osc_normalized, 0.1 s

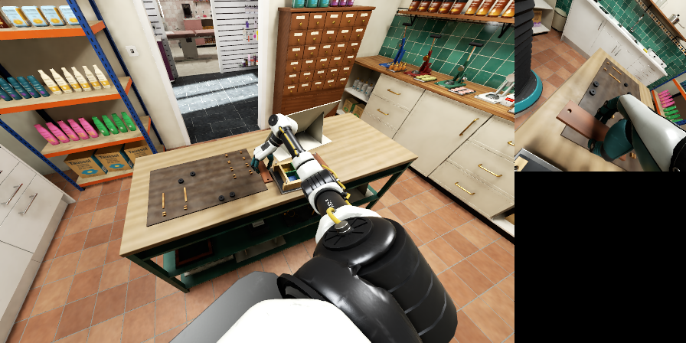R 478 -447 115, 0 1 -100, 36 93 1, 34, tips 16 21 124, 24 70 126, 7 70 125, -10 43 56, -22 42 51. Base. Head -40 46. Camera 56 -59 693, 53 -45 -72, -64 -77 0

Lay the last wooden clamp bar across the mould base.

[-0.003, 0.001, 0.002, 0.000, 0.000, 0.000, 0.58, 0.000, 0.000, 0.000, 0.000, 0.000, 0.000, 0.000, 0.000, 0.000, 0.000, 0.000, 0.000, 0.000, 0.000, 0.000, -0.032, -0.085, -0.010, 0.000, 0.000]
